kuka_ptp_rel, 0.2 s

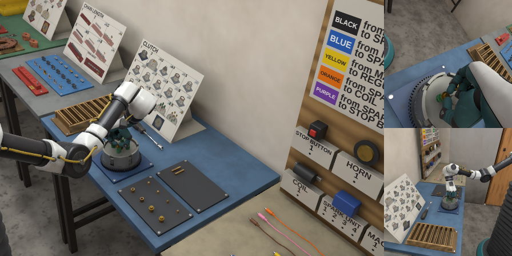R joints 40 23 69 53 -108 -80, 522 -323 951, -1 -6 -100, 12 99 -6, 0, tips 17 35 105, 19 57 107, 7 43 73, -10 40 65, -21 39 59. Torso joints 432. Base. Camera -544 -845 1852, 80 20 -57, 28 -96 7

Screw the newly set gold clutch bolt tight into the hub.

PTP_REL {A1 -3.35, A2 1.31, A3 4.95, A4 1.21, A5 4.14, A6 8.92}
SET_thumb({thumb_x -0.5, thumb_y -1.2, thumb_z 0.6})
SET_index({index_x -0.2, index_y 1.0, index_z 0.4})
SET_middle({middle_x 0.0, middle_y 0.1, middle_z -1.6})
SET_ring({ring_x 0.0, ring_y 0.0, ring_z -1.3})
SET_little({little_x -0.2, little_y 0.0, little_z -1.1})
